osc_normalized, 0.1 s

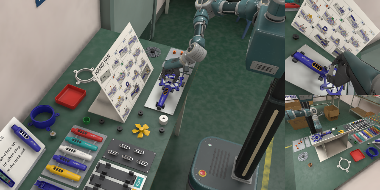R 423 31 835, -1 0 -100, 100 -1 -1, 18, tips 15 24 124, 16 69 126, 6 45 63, -10 42 56, -22 41 51. Base. Camera 194 1232 1963, 20 -67 -72, -94 -34 5

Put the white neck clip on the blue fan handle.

[0.000, 0.002, -0.022, 0.000, 0.000, 0.000, 0.93, 0.000, 0.000, 0.000, 0.000, 0.000, 0.000, 0.000, 0.000, 0.000, 0.000, 0.000, 0.000, 0.000, 0.000, 0.000, 0.000, 0.000, 0.000]
